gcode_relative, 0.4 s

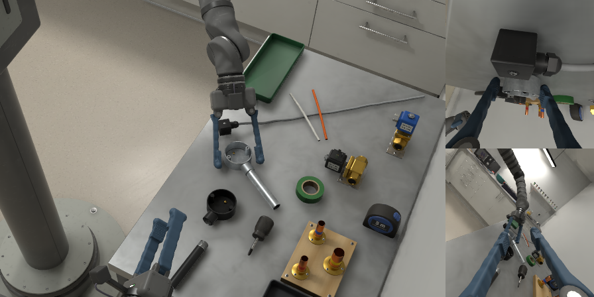R 569 -221 158, -9 100 0, 56 5 83, 45. L 621 64 20, 36 -67 -65, 88 48 0, 82. Camera 814 -728 1118, -17 58 -79, 94 33 4

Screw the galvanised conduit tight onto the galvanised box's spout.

T2 G91 G1 X-6.1 Y12.6 Z38.9
